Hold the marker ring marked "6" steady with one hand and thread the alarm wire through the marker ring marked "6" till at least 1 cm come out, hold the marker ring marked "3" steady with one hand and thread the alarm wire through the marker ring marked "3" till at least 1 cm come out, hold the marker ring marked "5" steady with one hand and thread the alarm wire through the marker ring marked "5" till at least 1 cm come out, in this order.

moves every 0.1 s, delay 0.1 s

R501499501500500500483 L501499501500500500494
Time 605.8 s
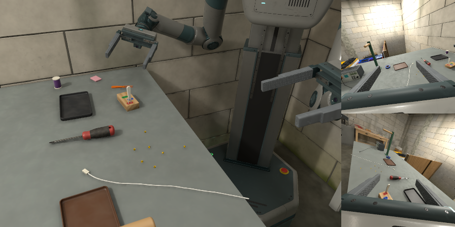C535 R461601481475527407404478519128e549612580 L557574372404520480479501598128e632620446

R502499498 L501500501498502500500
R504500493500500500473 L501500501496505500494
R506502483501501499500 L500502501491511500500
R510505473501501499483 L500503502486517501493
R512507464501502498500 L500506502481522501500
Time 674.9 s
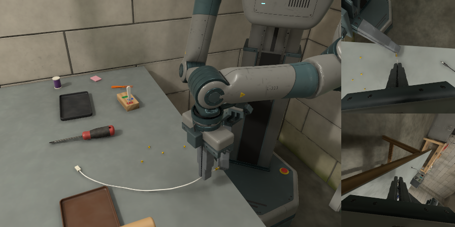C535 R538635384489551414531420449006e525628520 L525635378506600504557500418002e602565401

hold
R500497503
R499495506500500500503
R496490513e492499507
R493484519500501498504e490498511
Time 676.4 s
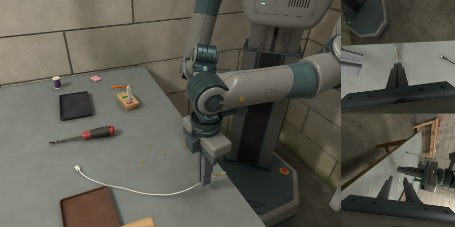C535 R521621399492556417475418448038e526628527 L524637374506600504546501411002e600564402

R478484513500513478500 L499505492499509500500
R484488510500510483503 L499505492500509500500
R490492507500507489500 L500505492500509500500
L500505492500509500500
L499504492499509500500
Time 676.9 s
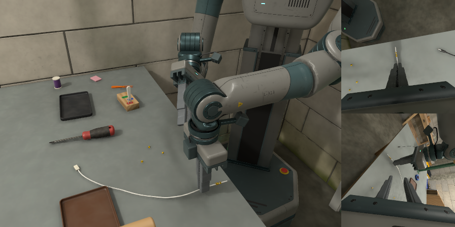C535 R513615404495558419445431454041e528629524 L524640371507600503534500406002e596562404

L499504492499508501500
L500504493499507500500
L501504495500506500500
L500504497
L501503499500503500500
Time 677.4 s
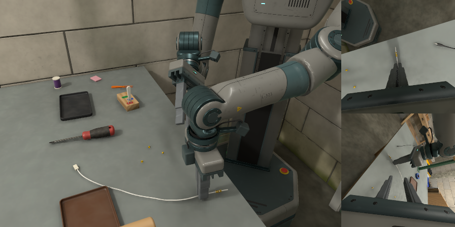C535 R512615404494558419442432455041e529629524 L523642367507600502523500403002e592560406

L501502500
L502501500
hold
hold
hold
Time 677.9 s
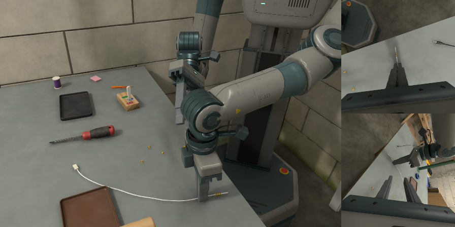C535 R512615404494558419442432455041e529629524 L523643367507600502522500402002e591560407

hold
hold
L502499502
hold
hold
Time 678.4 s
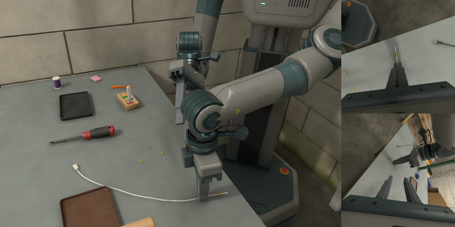C535 R512615404494558419442432455041e529629524 L523643367507600502522500402002e591560407

hold
hold
hold
hold
hold
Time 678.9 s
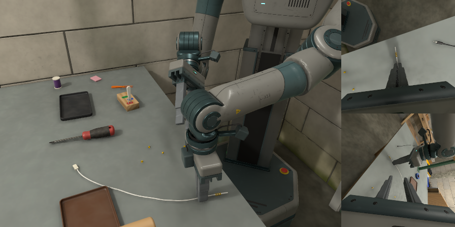C535 R512615404494558419442432455041e529629524 L523643367507600502522500402002e592560407

hold
hold
L502498501500500501512
hold
hold
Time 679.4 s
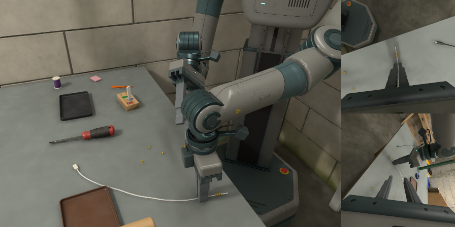C535 R512615404494558419442432455041e529629524 L523643367507600502522500402015e592560407

L502499501500500500500
L501498501
L501496501
L502489501500500500510
L504481501
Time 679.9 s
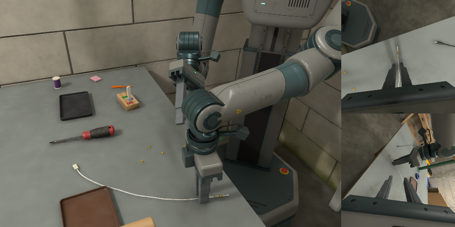C535 R512615404494558419442432455041e529629524 L523643367507600502522500402014e592561406

L506469502500500500519e513489485
L507458502
L509449503500500500505
L509445503
L509450503
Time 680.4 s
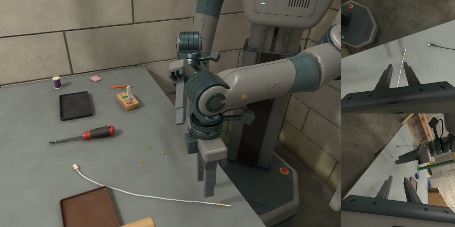C535 R512615404494558419442432455041e529628524 L525629367507600501522500402040e600556399

L508459502
L506473502
hold
hold
L502497501
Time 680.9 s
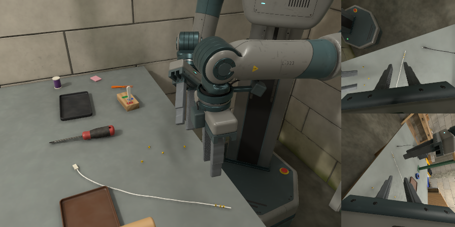C535 R512615404494558419442432455041e529628524 L527616368507600501522500402040e603552395

hold
hold
hold
hold
hold
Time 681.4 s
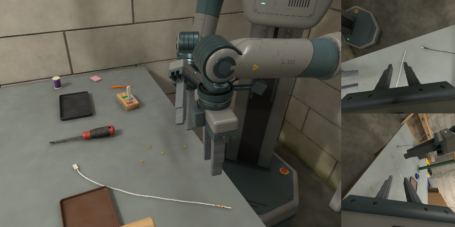C535 R512615404494558419442432455041e529628524 L527616368507600502522500402040e603552395

hold
hold
hold
hold
hold
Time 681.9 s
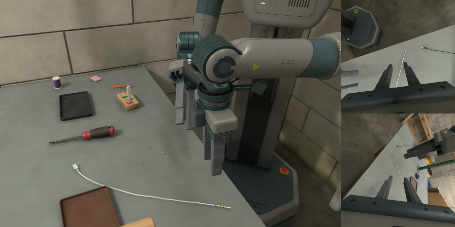C535 R512615404494558419442432455041e529628524 L527616368507600502522500402040e603552395

done
